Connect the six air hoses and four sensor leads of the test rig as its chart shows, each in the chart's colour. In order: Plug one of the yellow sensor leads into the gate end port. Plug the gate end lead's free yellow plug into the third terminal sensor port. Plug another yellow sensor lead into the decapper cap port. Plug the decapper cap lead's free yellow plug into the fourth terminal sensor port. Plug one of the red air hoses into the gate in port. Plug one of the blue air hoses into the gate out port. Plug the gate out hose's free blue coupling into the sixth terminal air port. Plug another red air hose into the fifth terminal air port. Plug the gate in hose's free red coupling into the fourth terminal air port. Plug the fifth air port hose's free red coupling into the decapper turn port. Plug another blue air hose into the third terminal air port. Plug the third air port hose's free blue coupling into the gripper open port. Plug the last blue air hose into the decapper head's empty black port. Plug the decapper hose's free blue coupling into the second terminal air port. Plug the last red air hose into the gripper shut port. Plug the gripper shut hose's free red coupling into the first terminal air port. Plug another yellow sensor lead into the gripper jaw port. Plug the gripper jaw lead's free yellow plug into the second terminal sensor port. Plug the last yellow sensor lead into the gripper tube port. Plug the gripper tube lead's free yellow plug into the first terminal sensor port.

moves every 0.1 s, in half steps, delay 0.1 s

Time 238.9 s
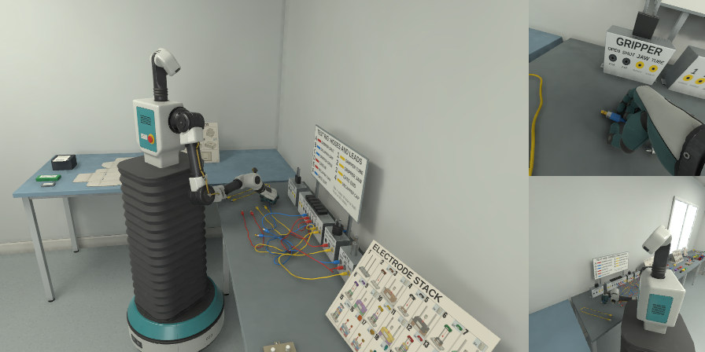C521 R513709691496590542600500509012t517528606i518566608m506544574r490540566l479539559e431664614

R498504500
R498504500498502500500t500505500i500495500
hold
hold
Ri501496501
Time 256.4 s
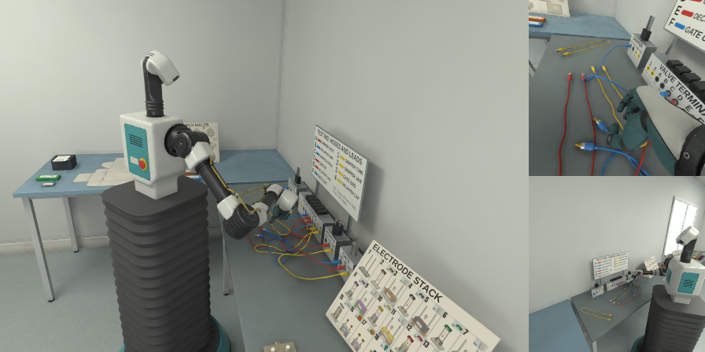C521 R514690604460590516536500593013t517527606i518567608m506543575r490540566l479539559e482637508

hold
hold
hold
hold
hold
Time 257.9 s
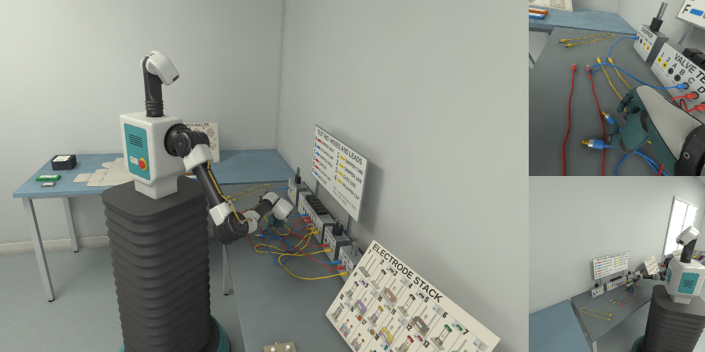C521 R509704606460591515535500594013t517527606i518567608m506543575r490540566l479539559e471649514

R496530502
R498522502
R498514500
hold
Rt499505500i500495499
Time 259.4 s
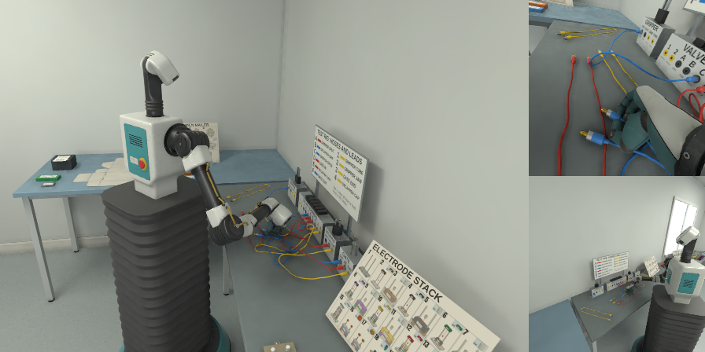C521 R508709606461591515535500594000t517535604i519557606m507543571r490540563l479539557e469652516

Rm500500497
Rm500500497r500500497
Ri504480487m500500497r500501497l500500498
hold
Rm500500497r500501497l500501498
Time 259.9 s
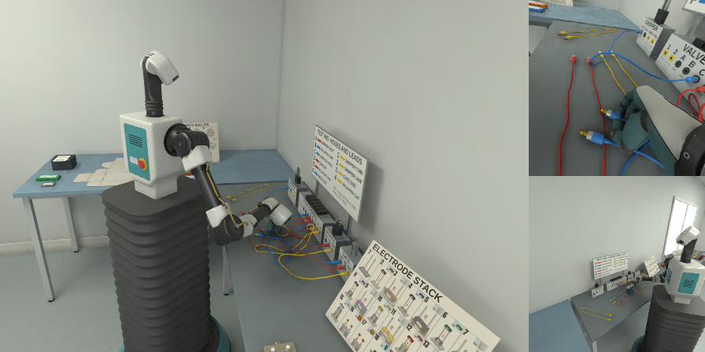C521 R508709606461591515535500594000t517536605i519557607m507544567r490541559l479540553e469652516

Rt504520488m500500497r500501498
R498494500
R498488500m500501498r500501499l500501499
R498480502t504519489i504481487r500501499
R498474502t503515492i503484490m500501498r500501498l500501499
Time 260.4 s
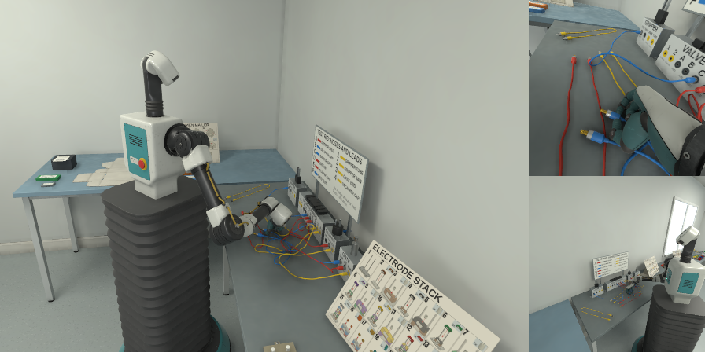C521 R508708606461591515535500594000t517536605i519557607m507544563r490542556l478542551e469651515

R498466502t502510496i502488494m500501498l500501498
R498456500t502509496i502489495m500501499r499501499l500501499
R502444498
R506438494m500500501l500500501
R513446486
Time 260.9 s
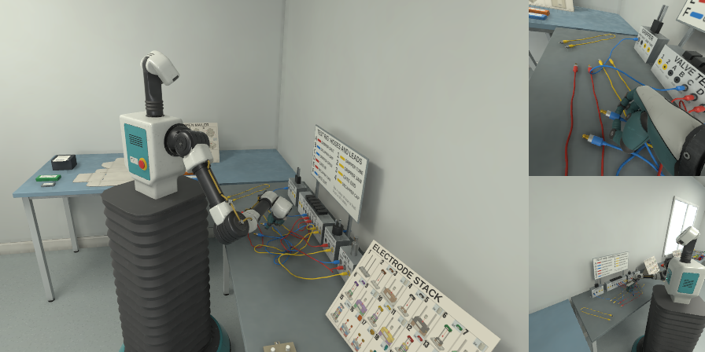C521 R509697605461591515535500594001t517535605i519557609m507545562r490543555l478543550e475644510

R519460477
R519474477
R515484483
R508490492
R504494496
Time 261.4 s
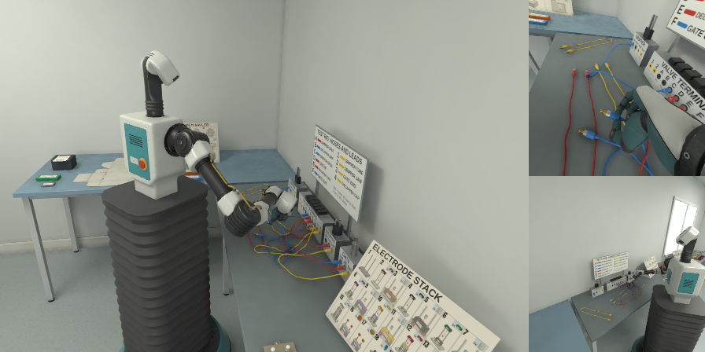C521 R513691600461591515535500594001t517535605i519557609m507545562r489543555l477543551e483631503

hold
R500496500
hold
hold
hold
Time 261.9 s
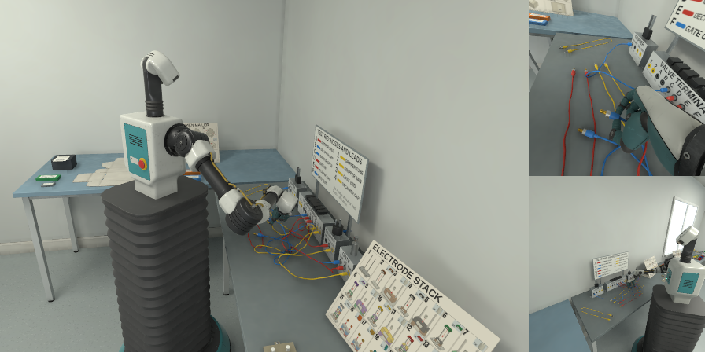C521 R513691600461591515535500594001t517535605i519557609m507545562r489543555l477543551e484630503

R508494496494506498500
R518490489488514498500
R527486481482528497500
R529486477480542497500
R533486477482556493500
R537490479484566491500
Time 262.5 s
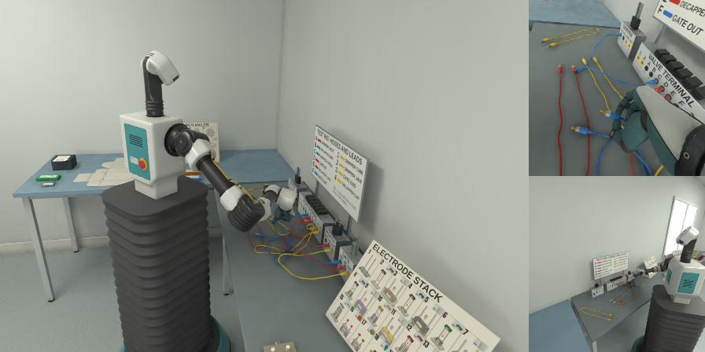C521 R519689596465593512554510584001t517535605i519557609m507545562r489543555l477543551e486623499

R541492479490574486500t502512494i502486491l501499500
R543496474493578484500t503514493i503484489
R541496467499580480500t503516492i503482488
R539496461501580478500t504518490i503481486
R538496455503580476500t504520488i504480485
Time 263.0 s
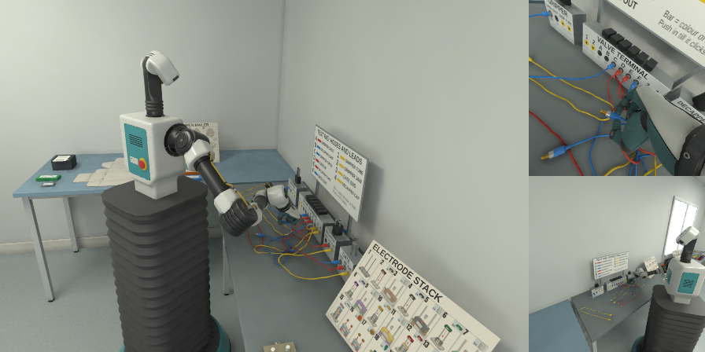C521 R530688589487597521593504537001t517535605i519557608m507545562r489543555l478542551e476632497

R538498451505580476500t504521487i505479484
R536500449507580476500i505479485
R534502445507580476500
R532506445505580478500
R530508447503580478500
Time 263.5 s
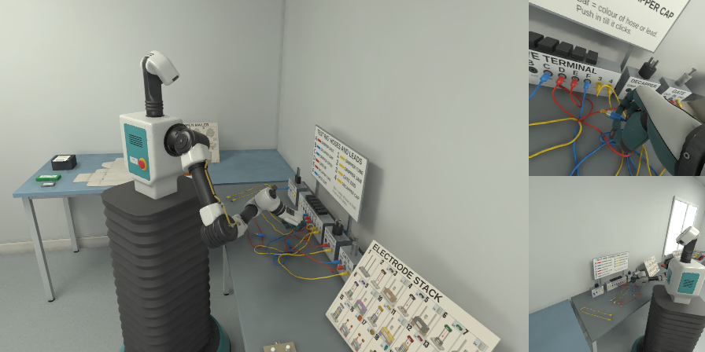C521 R540687577522595524595485472000t517536605i519557608m507545562r489543555l478542551e460649506

R530514455499580478500
R531520461497580478500
R531524475495578480500
R533526485493574482500
R538524497492566486500
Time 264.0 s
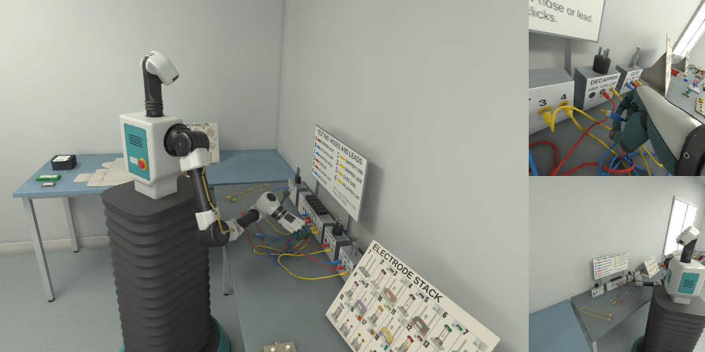C521 R549691566547588500555471422000t517536605i519557608m507545562r489543555l478542551e457662531

R538520503492554490500t504519489i505481486
R534514507494540494500t503515492i504484489m500500499
R528512505496526498500t502511495i502488493r500501499l500501499
R522508503498516500500t502510495i502489494
R514506502500508500500t502510496
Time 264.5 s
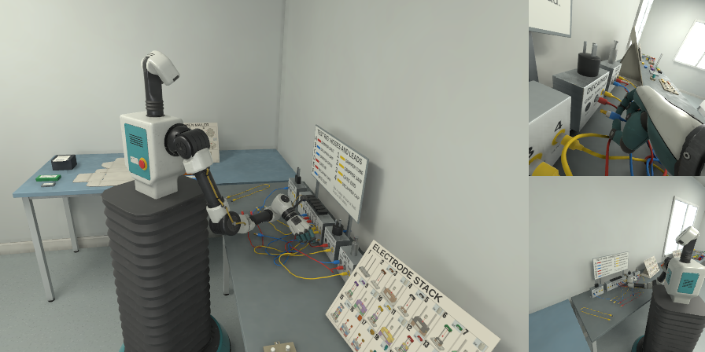C521 R557696565548585478521464409001t516535605i523556608m507545562r489543555l478542550e466662550

R506502502500504500500m500500501r500500501l501499501
hold
hold
hold
hold
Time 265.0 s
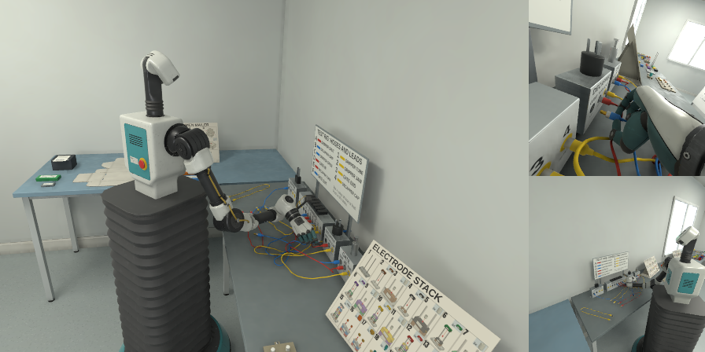C521 R559697565548585477519464409001t516535606i518557608m507545562r490543556l478542551e467661552

hold
hold
R498496500
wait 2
R504494504500504498500
R508492508500506498500
R514492509
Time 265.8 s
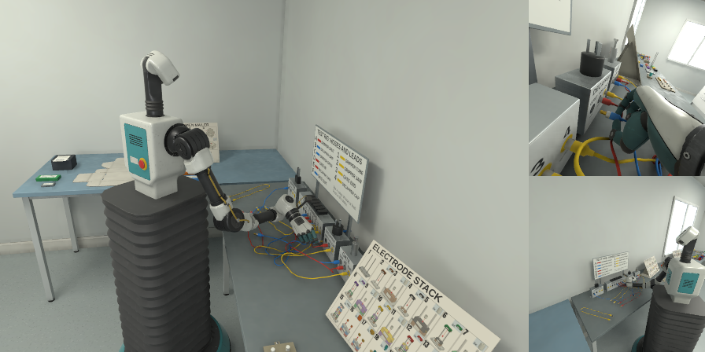C521 R560696566548584476517464408001t516535606i519557608m507545562r490543556l478542551e468661553

R514496505500502498500
R514496504
R510496502
R508496502
R508496504
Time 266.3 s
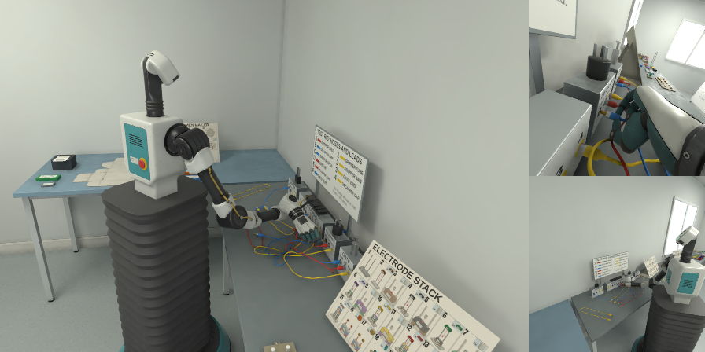C521 R563696567548584475516464408001t516535606i519557608m507545562r490543556l478542551e471660556

R512496506500504498500
R514494507502510496500
R516494507502512496500t503513494i503487492
R520494509502512496500t504515492i503485490
R522496509500512496500t505517491i504483489
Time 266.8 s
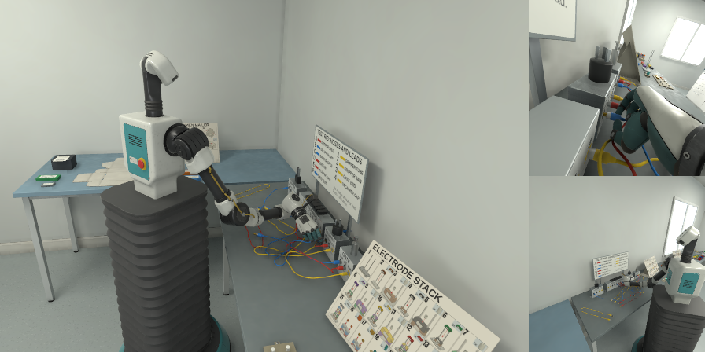C521 R565696567548583472509464407001t514535605i518557608m507545562r490543556l478542551e474657560

R522496509502510494500t506519489i504481487
R520494511502506496500t507521488i505479486
Ri505479485
R516496509
R516498507
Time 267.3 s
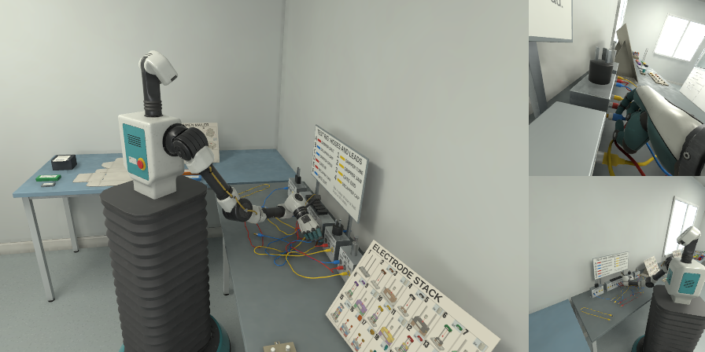C521 R566696567548582470503465406000t511537604i519557607m507545562r490543556l478542551e476656564

hold
R516494507
hold
hold
hold
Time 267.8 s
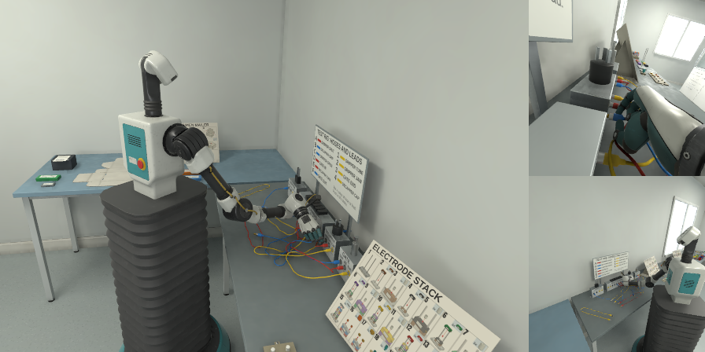C521 R566696567548582470503465406000t511537604i519557607m507545562r490543556l478542551e476656564

R518496511500502498500
R518496511500504498500
R518496511
R518498509
R518498507
R518496507
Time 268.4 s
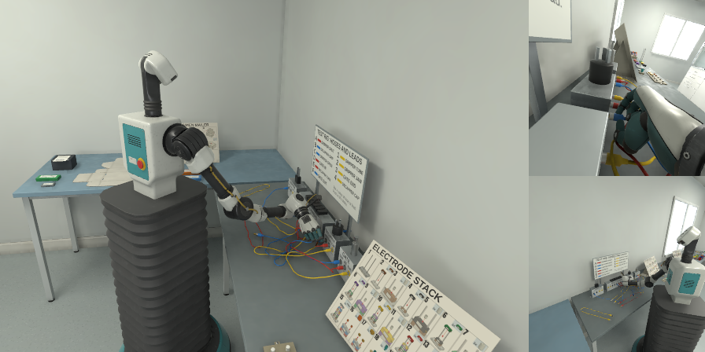C521 R567696567548582469500465406000t510537604i519557607m507545562r490543556l478542551e477655565

hold
hold
R516494509
hold
hold
hold
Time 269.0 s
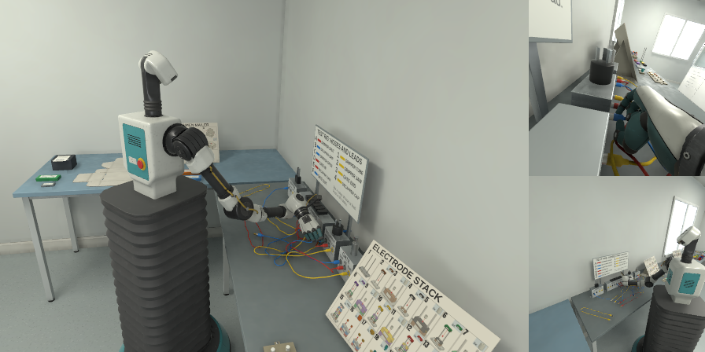C521 R568696568548582469501465406000t511537604i519557607m507545562r490543556l478542551e477655566

R510494508500500498500
hold
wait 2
R514494507
R514494507500498500500
R508494506500488504500
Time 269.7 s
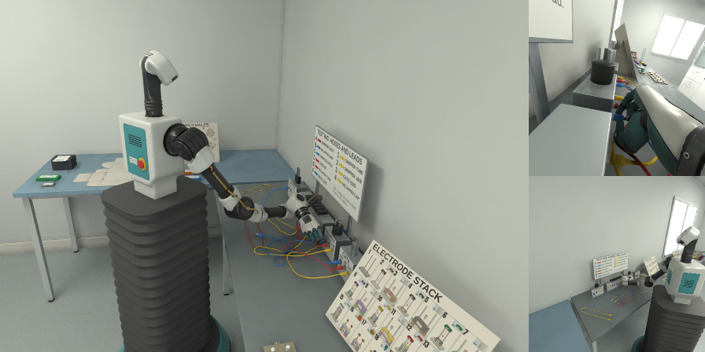C521 R568696568549582469500465406000t510537604i519557607m507545562r490543556l478542551e477655566

R502494502498480508500
R496494498498478508500
R492494496498480506500i505479486
R494496498498488504500t507515492i503485490m500499503r500499502l500499501
R500496500t505503499i501497497m500498507r500498506l501498505
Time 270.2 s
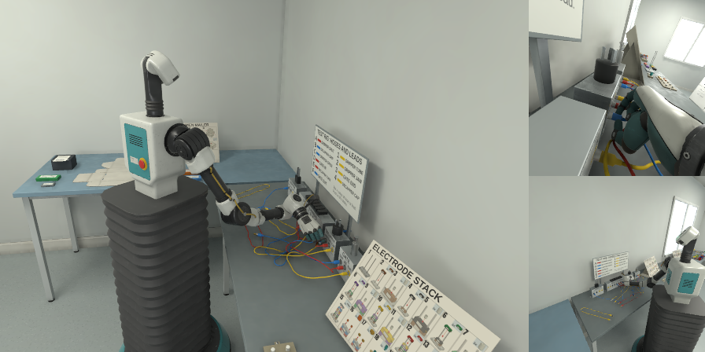C521 R567696567548584475515464408000t514536605i519557608m507545564r490543557l478541551e473658558

Rt504495501i499506500m500499507
R502496502t503494501i498508500m500499508r500499504l501499507
Rt503494501i498508500m500500506r500500502
R500494502t502495501i499504500m500500502r500500502
R496492502i500501500m500500502r500500502
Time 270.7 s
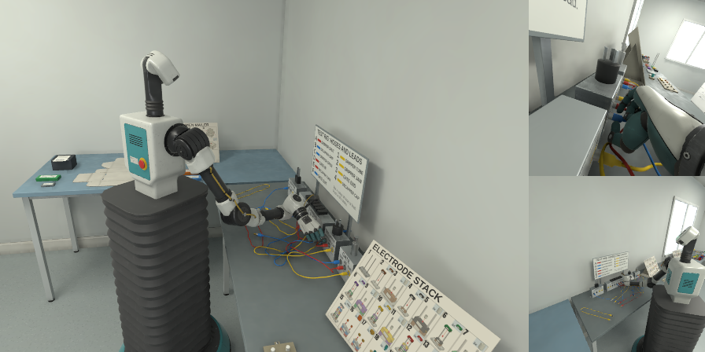C521 R567696567548584475516464408010t517530606i517566608m507543573r490541563l479539559e474658559

R494486504t502497501i500499500r500500502
R492478508
R488472510500498500500t501497500i500501500
R480470509500494500500r500499501
R472472505502488500500t500498500
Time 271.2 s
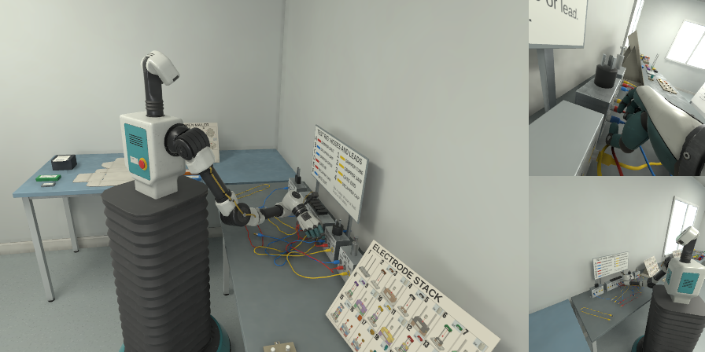C521 R566691569549584476517464408013t519526607i517566608m507543574r490541565l479539559e473659557

R464476505504474502500t499501500r500499501
R460478507506458502500
R452480510506442504500t499502500
R446482514508430504500
R441488520508424506500
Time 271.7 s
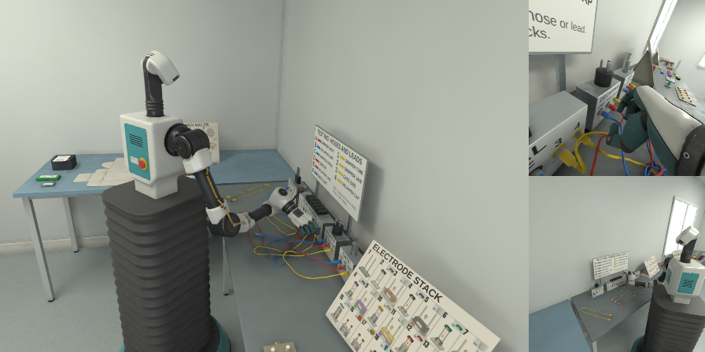C521 R556687572551586499550469419012t518527607i517566608m507543574r490540566l479539559e461662538

R439490524508420506500
R441494528506422508500
R441496530506420510500
R443498530504420510500
R445500530504420512500
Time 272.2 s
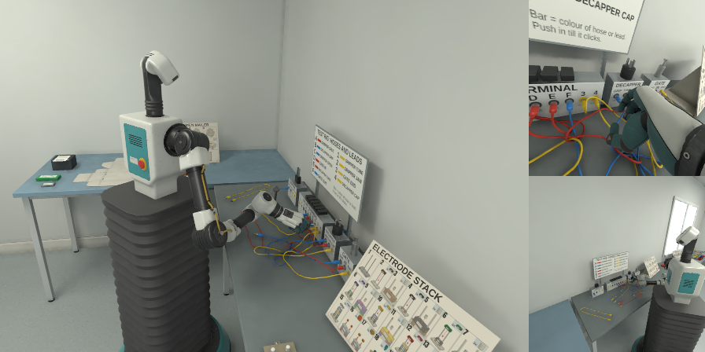C521 R541686579534588532591477466012t518528607i517566608m507543574r490540566l479539559e455651506

R445500530502420512500
R445502532500422512500
R443504534498420512500
R445506534498422512500
R453506530496432510500
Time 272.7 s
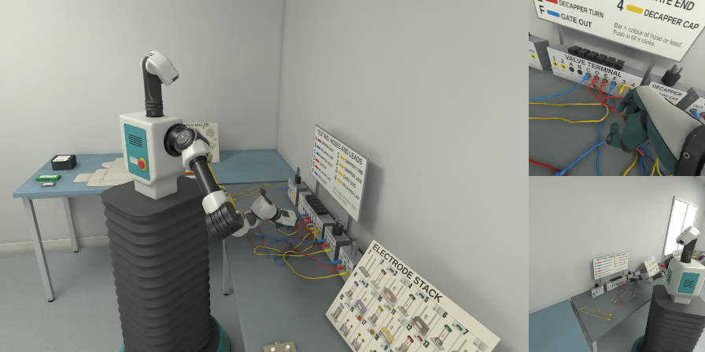C521 R525688587496590544593487536012t518528607i517566608m507543574r490540566l479539559e475621489

R461508523496442508500
R469508521496450506500
R473506519496456506500
R475506519496462504500
R477508517496462502500
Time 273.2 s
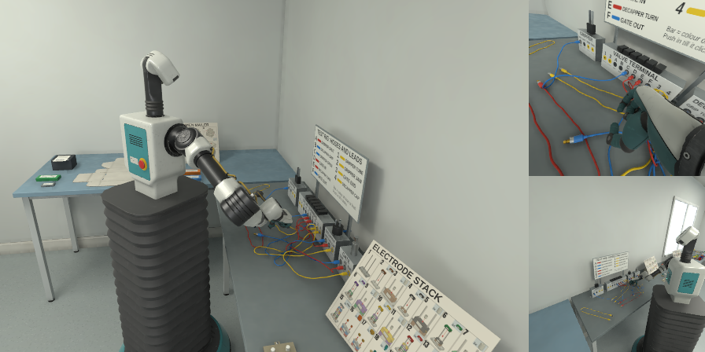C521 R517689591477590536575493566012t518528607i517566608m507543574r490540566l479539559e482615490

R477512515496464502500
R477512515494462502500
R477514515494462502500
R475518515494458502500
R473520515494458504500
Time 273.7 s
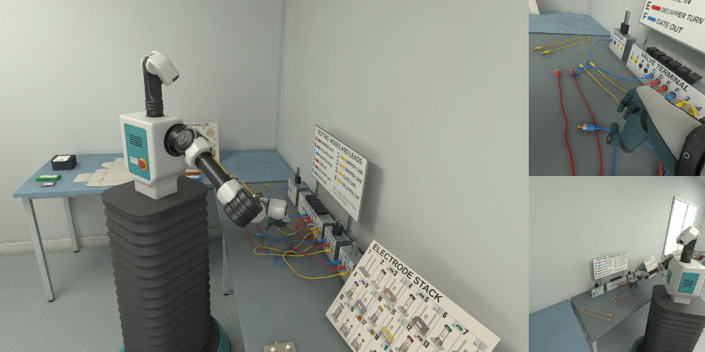C521 R511693594466591524551497586012t518528607i517566608m507543574r490540566l479539559e484620494

R473522515494464502500
R476522513496472502500
R482520509498482500500
R488514506
R494506504500496500500
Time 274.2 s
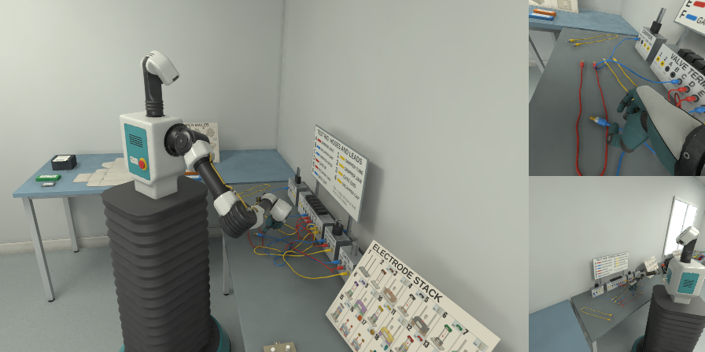C521 R506699596460591514532500595012t518528607i517566608m507543574r490540566l479539559e479633500

R498502502
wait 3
R498498502
hold
R498498504
hold
hold
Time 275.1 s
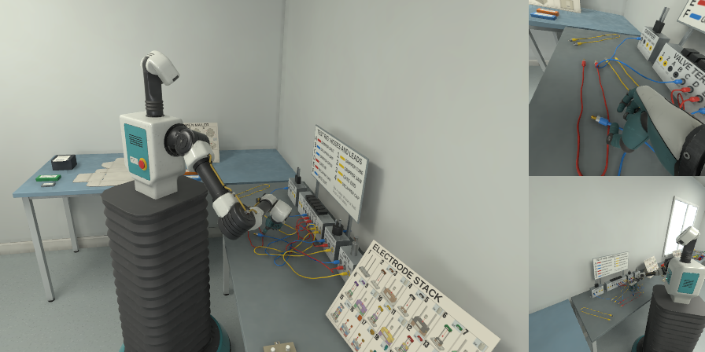C521 R506699596460591514531499595012t518528607i517566608m507543574r490540566l479539559e478634501

hold
R490506502t500501499i500498499
R482512503t500507497i501493497m500500498r500500498l500500499
R472522503498500502500t500503499i501497499m499500500r500500501l500499500
R472526503t500509497i501492497m500500498r500500498l500500498
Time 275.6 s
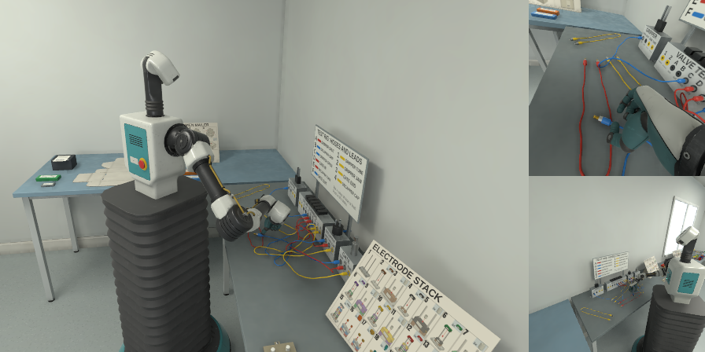C521 R502702596460590513531500595005t518532605i518562606m506543573r490540565l479539559e475637501

R480530503t500500501i500499501m500500501r500500501l500500501
R490528502t500497502i499503502
R496524502
R498520502
R498512502
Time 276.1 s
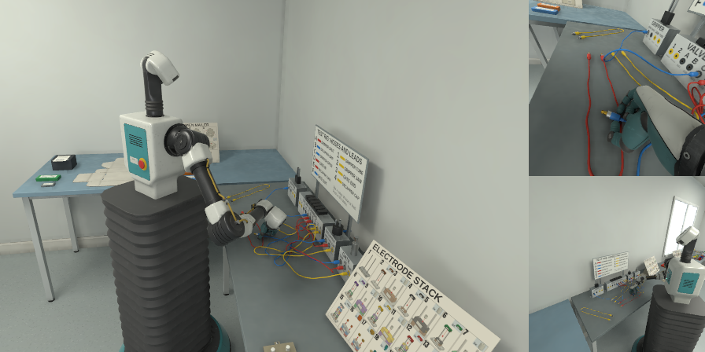C521 R501708596459590513531500595008t518530607i518563607m507543574r490540566l478539560e469643504

R498506502t500505500i501496501
Ri500497502
R500504502498500500500
Ri499502501
R498506500t500502498i500497499
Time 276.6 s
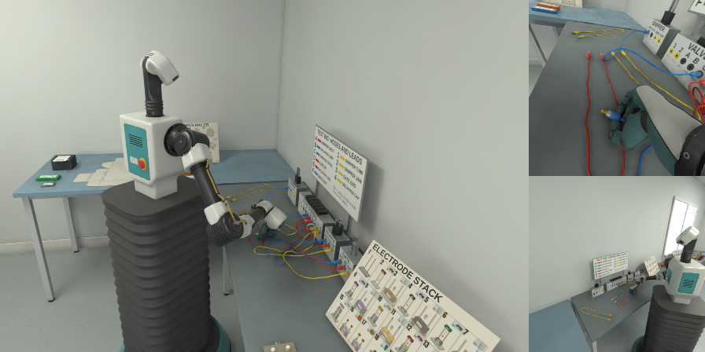C521 R501708597460591513531500595002t518534607i518560607m507543574r490540566l478539560e469644505

Rt501511493i502490495m500500498r500500498l501500498
Rt502518488i503482491m500500497r500500497
Rt503519488i504481490m500500497l501500497
R498502498m500500497r500500497
R496496498t502519488i503481489m500500497r500500497l501500498
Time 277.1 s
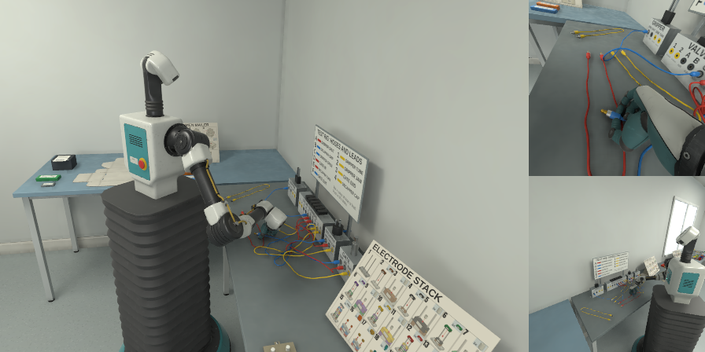C521 R501709597460591513531500595000t519536605i519559606m507543571r490540563l479539557e468645505

R498490498i504480488m500500497l501500498
R498484500t502520488m500500497r500500497l500500498
R498476502
R498464502t502520486m500500497r500501497l500500498
R500454502
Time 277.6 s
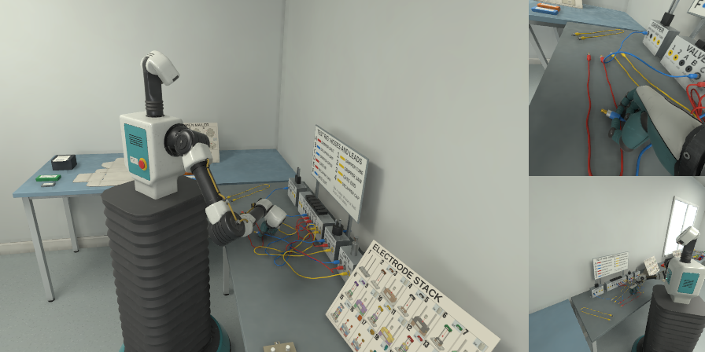C521 R501705597460591513531500595000t519537606i519559608m507543567r490540559l479539554e471641503

R500440502i504480486m500500497r500501498l500501498
R500432504
R498436502
R498446504m500501499r499501499l500501499
R496462502
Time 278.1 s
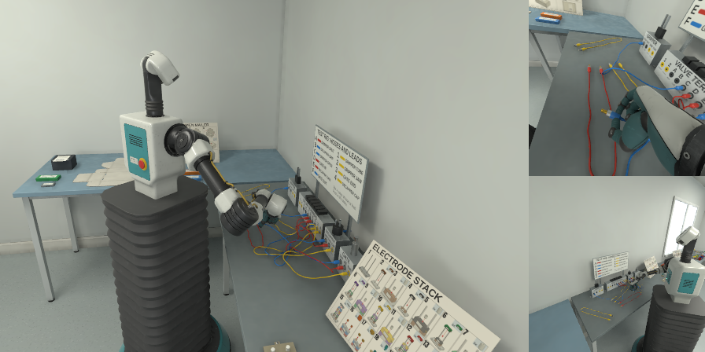C521 R501691597460591513531501595000t519537606i519559608m507543564r490541557l478541552e483624497

R496472504
R498484502m500501499r500502499l500501499
R498490504
hold
hold
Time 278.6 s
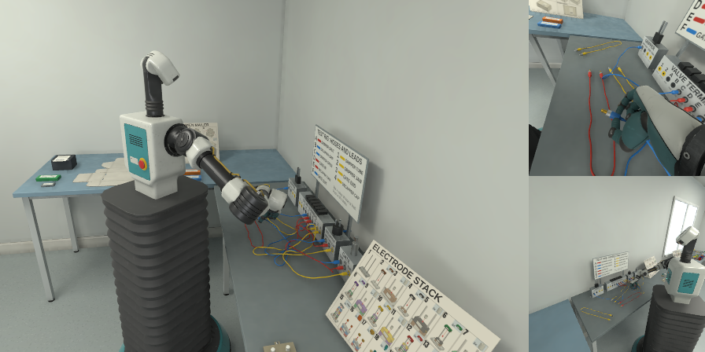C521 R501687597460591513531501595000t519537606i519559608m507545562r490543556l478542551e488616496

hold
B501501500
B504505500
B511514500
R498498506 B520525500
B528535500
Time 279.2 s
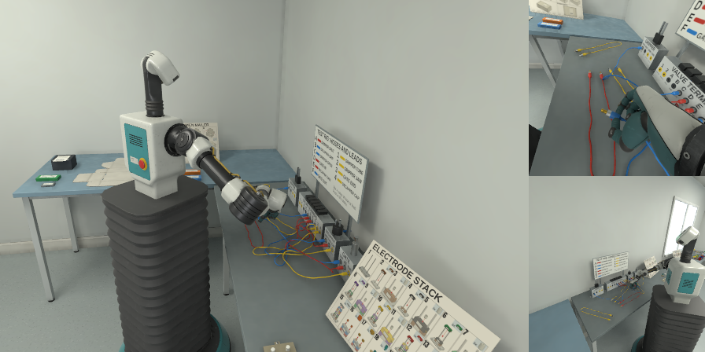C521 R500687602460591513531500595000t519537606i519559608m507545562r490543556l478542551e486617503

B535542500
B539547500
B542551500
B542551500
B540549500
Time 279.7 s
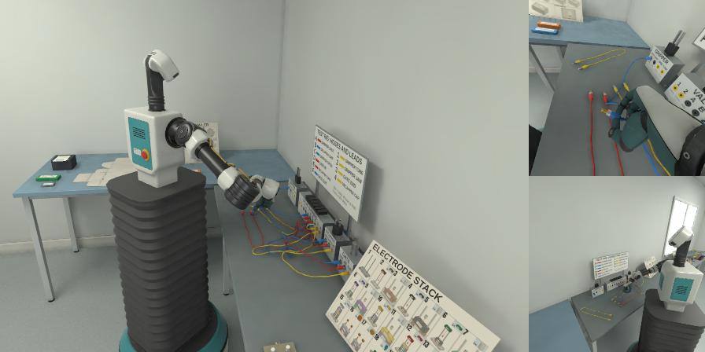C521 R492687635460591513531501595000t519537606i519559608m507545562r490543556l478542551e479617534

B536545500
B532540500
B526531500
B518522500
B510512500
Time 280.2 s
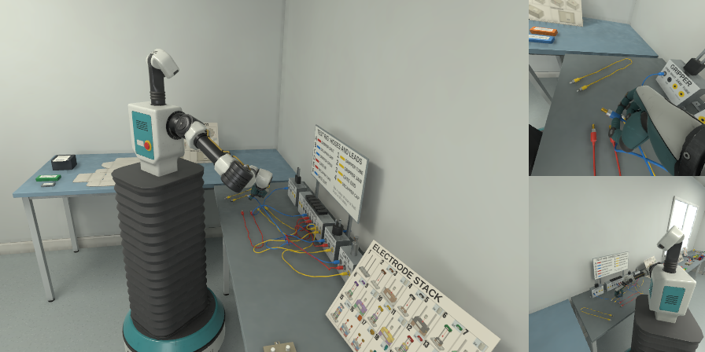C521 R487687658460591512531501595000t519537606i519559607m507545562r490543556l478542551e474616558

hold
hold
hold
hold
hold
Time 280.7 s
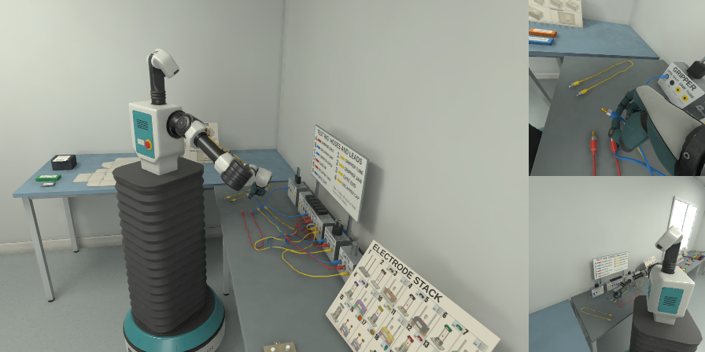C521 R487687658460591513531500595000t519537605i519559607m507545562r490543556l478542551e474616558

hold
hold
hold
hold
hold
